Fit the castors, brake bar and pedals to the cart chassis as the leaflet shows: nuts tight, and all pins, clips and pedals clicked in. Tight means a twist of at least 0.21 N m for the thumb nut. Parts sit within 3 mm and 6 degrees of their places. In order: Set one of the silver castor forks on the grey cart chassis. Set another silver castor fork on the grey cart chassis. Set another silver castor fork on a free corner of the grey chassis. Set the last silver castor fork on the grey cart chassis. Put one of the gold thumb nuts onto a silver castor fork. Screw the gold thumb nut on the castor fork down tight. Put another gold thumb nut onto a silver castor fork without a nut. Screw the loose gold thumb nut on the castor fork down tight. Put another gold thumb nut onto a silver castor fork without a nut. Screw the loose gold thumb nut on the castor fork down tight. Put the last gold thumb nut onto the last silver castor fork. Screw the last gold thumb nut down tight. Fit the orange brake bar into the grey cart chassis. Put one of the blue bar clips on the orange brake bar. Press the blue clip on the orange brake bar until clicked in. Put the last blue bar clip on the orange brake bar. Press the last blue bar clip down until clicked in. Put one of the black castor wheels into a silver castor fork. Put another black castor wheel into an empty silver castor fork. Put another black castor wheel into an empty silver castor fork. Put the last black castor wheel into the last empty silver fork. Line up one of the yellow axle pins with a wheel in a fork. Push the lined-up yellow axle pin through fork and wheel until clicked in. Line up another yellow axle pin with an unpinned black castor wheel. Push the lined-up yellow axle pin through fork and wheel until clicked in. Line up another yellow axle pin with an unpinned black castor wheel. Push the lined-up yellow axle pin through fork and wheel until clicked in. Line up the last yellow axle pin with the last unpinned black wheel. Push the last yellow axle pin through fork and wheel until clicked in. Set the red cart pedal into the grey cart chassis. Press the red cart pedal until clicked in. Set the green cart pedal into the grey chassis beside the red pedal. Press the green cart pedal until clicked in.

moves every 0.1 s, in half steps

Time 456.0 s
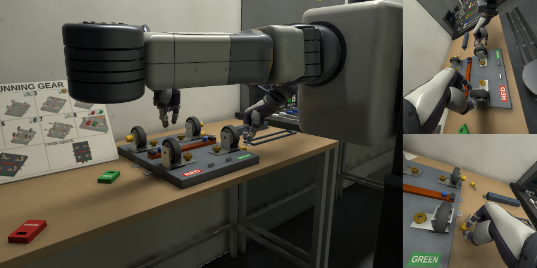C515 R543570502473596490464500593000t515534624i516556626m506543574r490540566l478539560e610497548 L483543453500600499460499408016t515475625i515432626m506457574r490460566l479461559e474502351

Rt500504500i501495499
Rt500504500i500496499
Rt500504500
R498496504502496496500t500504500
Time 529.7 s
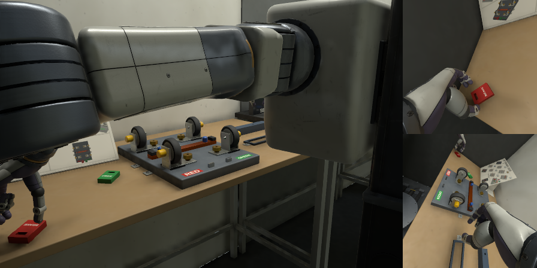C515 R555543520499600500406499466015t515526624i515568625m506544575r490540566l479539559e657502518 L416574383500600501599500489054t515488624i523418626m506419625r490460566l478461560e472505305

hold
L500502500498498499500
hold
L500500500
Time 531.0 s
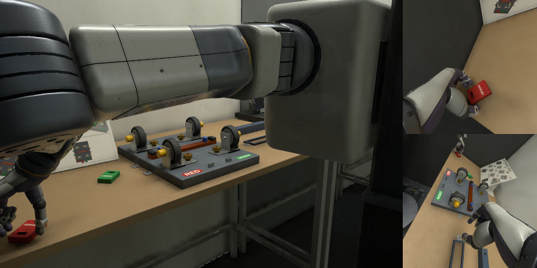C515 R555543520499600500406499466015t515526624i515568625m506544575r490540566l479539559e657502518 L416581383500600501600500490054t515488624i523418626m506419625r490460566l478461560e470505306

L499518502
L500510500
hold
hold
Lt500495500i500505500m500505500
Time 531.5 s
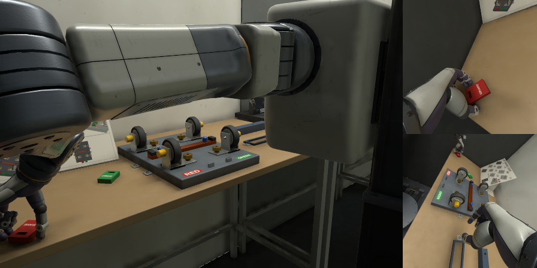C515 R555543520499600500406499466015t515526624i515568625m506544575r490540566l479539559e657502518 L416582383500600501600500490054t515488624i523418626m506419625r490460566l478461560e469505307

hold
Lt500495500i500505500
Lt500496500i500505500m500505500
Lt500496500i500505500
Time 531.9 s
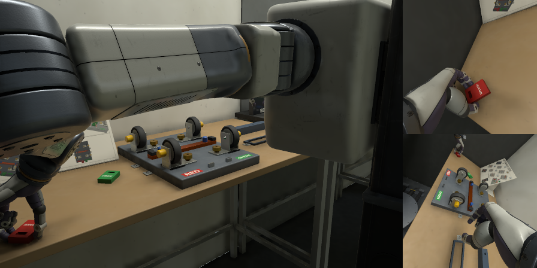C515 R555543520499600500406499466015t515526624i515568625m506544575r490540566l479539559e657502518 L416582383500600501600500491043t515482624i524424626m506425625r490460566l478461560e469505307

Li500505500m500504500
Lt500497500i500506500m500504500
Lt500497500i500506500m500505500
Lt500501500i500506500m500499500
Lt500490499i500505499m500503499r500500499l501500499
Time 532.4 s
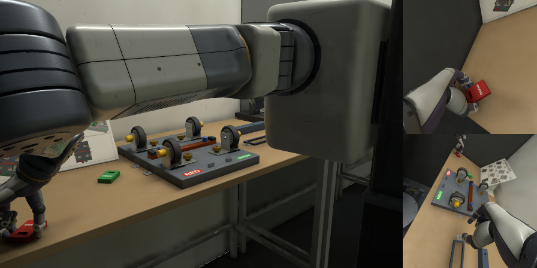C515 R555543520499600500406499466015t515526624i515568625m506544575r490540566l479539559e657502518 L416582383500600501600500491038t515481624i524429626m506429625r490460566l478461560e469505307

Lt501479495i499509497m500508497r500500497l501500497
Lt503470491i498513496m500513495
L500498500t503472492r500500497
L504480505500504500500t503472492i498515496m500514495r500500497l501500498
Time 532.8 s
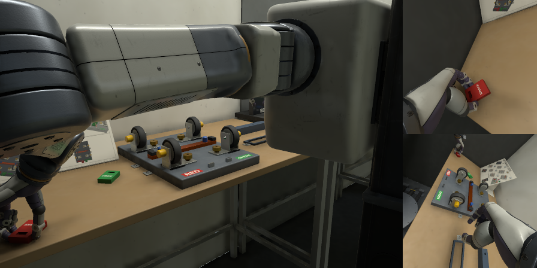C515 R555543520499600500406499466015t515526624i515568625m506544575r490540566l479539559e657502518 L416582383500600501600500490034t515478624i524429625m506429625r490460563l479461557e469505307

L510460515500510500500l501500498
L530438537500530500500m499514496r500500497l500500498
L551426561500550500500r500500497l500500498
L567426579500564500500
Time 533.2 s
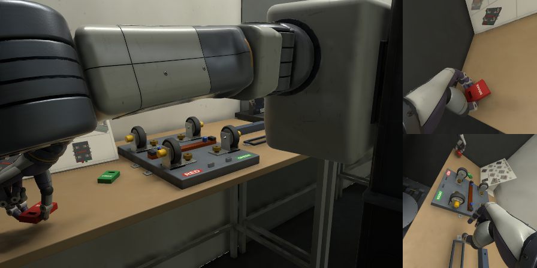C515 R555543520499600500406499466015t515526624i515568625m506544575r490540566l479539559e657502518 L422572389500600500596500473034t515479624i524429625m506429625r490460560l479461554e471505305

L575432585500570500500r500499497l500499498
L581440586500572500500
L585446584500574500500
L587452583500574500500r499499499l500499499
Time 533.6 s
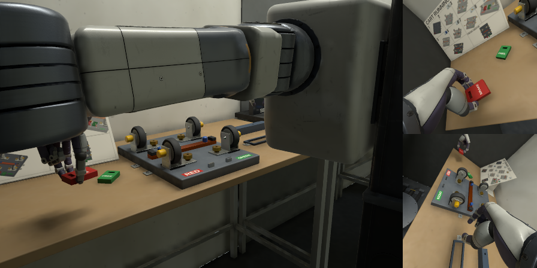C515 R555543520499600500406499466015t515526624i515568625m506544575r490540566l479539559e657502518 L437560406500600500573500431034t515479624i523429625m506429625r491459557l479460552e469504307

L589456579500572500500
L594460579501572498500
Re500500500 L598464579499574497500r500499499l500499499e449480557
L599470578499574497500e446470568
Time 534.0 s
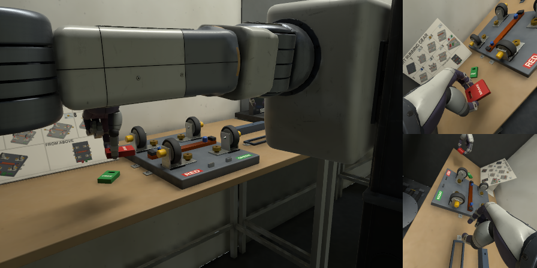C515 R555543520499600500406499466015t515526624i515568625m506544575r490540566l479539559e657502518 L456552421500600500531500405034t515479624i523429625m506429625r490458557l478459552e461502315

L600472576500572500500
L604480573501572498500
L606486572501572498500
L609496572501572498500
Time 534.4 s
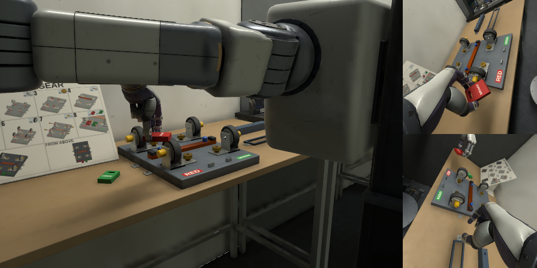C515 R555543520499600500406499466015t515526624i515568625m506544575r490540566l479539559e657502518 L476547436500600499483499402034t515479624i523429625m506429625r490458556l478458551e450496333

L612506571500570500500
L612520566500568500500e463484641
L609536563501566498500e474496647
L602564554501562498500
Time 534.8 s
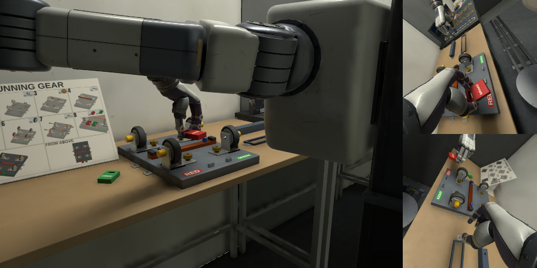C515 R555543520499600500406499466015t515526624i515568625m506544575r490540566l479539559e657502518 L498551449499600499440499420034t515479624i523429625m506429625r490458556l478458551e442493360

L587586546501552498500
L557594528501534498500
L528582515501516498500
L510552503
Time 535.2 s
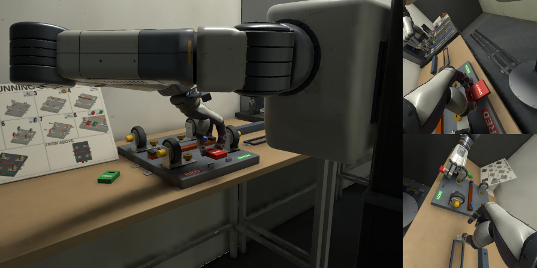C515 R555544520499600500406499466015t515526624i515568625m506544575r490540566l479539559e657502518 L511567455500600499421500439034t515479624i523429625m506429625r490458556l478458551e441502379

L503524499
L500508500500500500500
hold
hold
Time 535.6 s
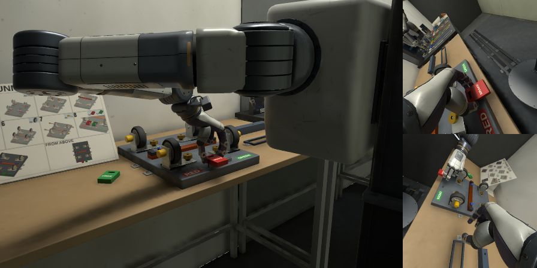C515 R555543520499600500406499466015t515526624i515568625m506544575r490540566l479539559e657502518 L511570455500600499421500439034t515479624i523429625m506429625r490458556l478458551e441504380

hold
hold
hold
L500498500502500501500
L500502500
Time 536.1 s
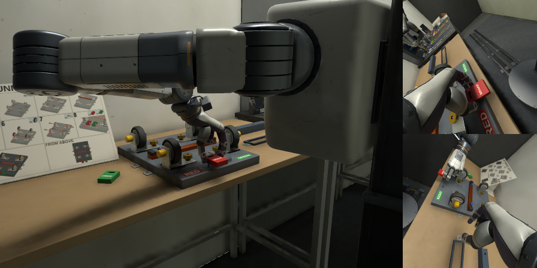C515 R555543520499600500406499466015t515526624i515568625m506544575r490540566l479539559e657502518 L511570455500600500421500439034t515479624i523429625m506429625r490458556l478458551e441504380

L500506500
L500512500e500496504
L500512500e502498505
L500512500
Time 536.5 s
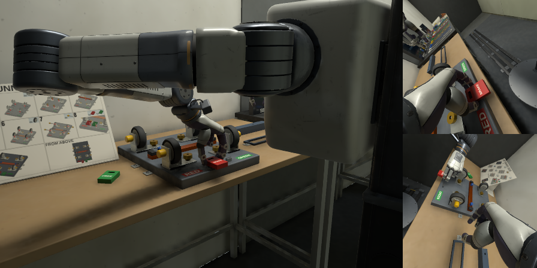C515 R555543520499600500406499466015t515526624i515568625m506544575r490540566l479539559e657502518 L511572455500600500421500439034t515479624i523429625m506429625r490458556l478458551e441503380

L500512500
L500514500
L500512500
L500510500
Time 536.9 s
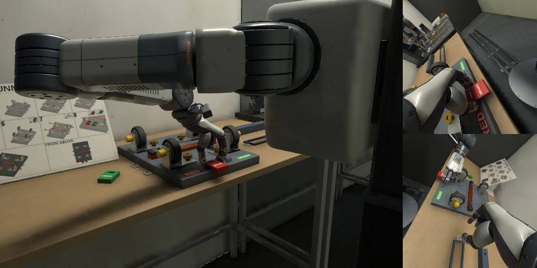C515 R555543520499600500406499466015t515526624i515568625m506544575r490540566l479539559e657502518 L511575455500600500421500439034t516479624i523429625m506430625r490458556l478458551e442505380

hold
L500500500
hold
hold
Lt501471491i499514497r500499500
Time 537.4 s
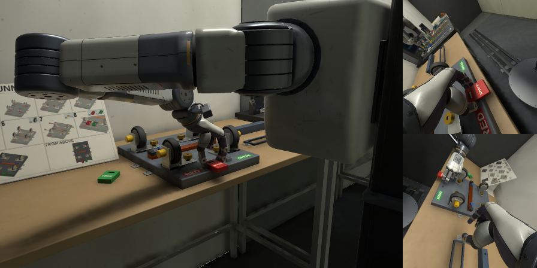C515 R555543520499600500406499466015t515526624i515568625m506544575r490540566l479539559e657502518 L511574455500600500421500439034t516479624i523429625m506430625r490458556l478458551e442505380

hold
hold
Lt502475493i499512497m500511496
Lt501490498i499505499m500505499
Lt500501500i500499500m500499500
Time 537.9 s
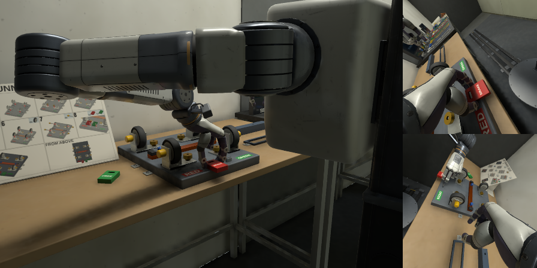C515 R555543520499600500406499466015t515526624i515568625m506544575r490540566l479539559e657502518 L511574455500600500421500439035t515479624i524429626m506429625r490457556l478458551e442505380

L500500500t500503500i500497500m500497500
Lt500504500i500495500m500496500
Lt500505500i500493500m500494500r500502503l501502502
Lt500504500i500495500r500501503l500501503
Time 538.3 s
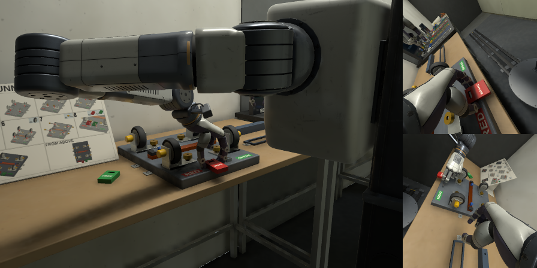C515 R555543520499600500406499466015t515526624i515568625m506544575r490540566l479539559e657502518 L511574455500600500421500439046t515484624i524423626m506423625r490458557l478459552e442505380

Lt500501500i500498500r500502507l501502506
Lr500500504l500500504
Lr500501503l500501502
Lr500500502l500500502
L500492500
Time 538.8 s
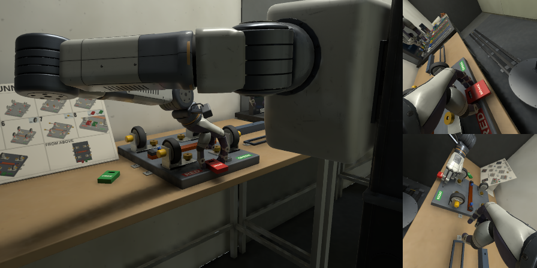C515 R555543520499600500406499466015t515526624i515568625m506544575r490540566l479539559e657502518 L511574455500600500421500439048t515484624i524422626m506422625r490459563l478460557e442505380

L500484500r500500502
L496480503r500500502l500500501
L495482504
L495490504
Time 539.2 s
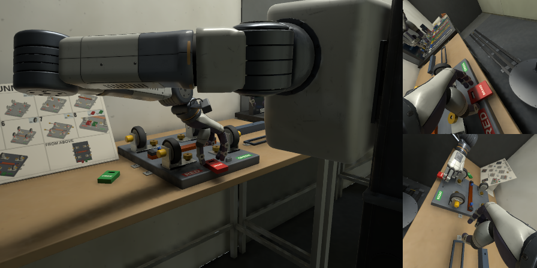C515 R555543520499600500406499466015t515526624i515568625m506544575r490540566l479539559e657502518 L510571456500600500421500439048t515484624i524422626m506422625r490459565l478460559e441503380

Lr500501501l501500501
hold
L500500500l501501501
hold
Lt500491500i500510500m500510500
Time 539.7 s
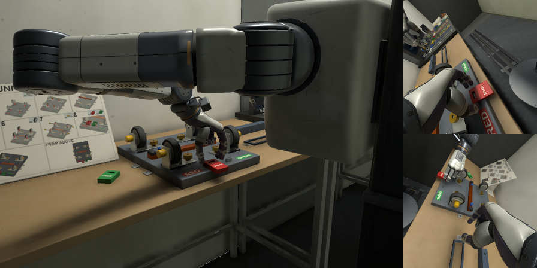C515 R555543520499600500406499466015t515526624i515568625m506544575r490540566l479539559e657502518 L510571456500600500421500439047t515484624i524422626m506422625r490460566l479461560e441503380

Lt500488500i500512500m500512500
Lt500489500i500513500m500512500
Lt500490500i500509500m500511500
Lt500492500i500506500m501500500
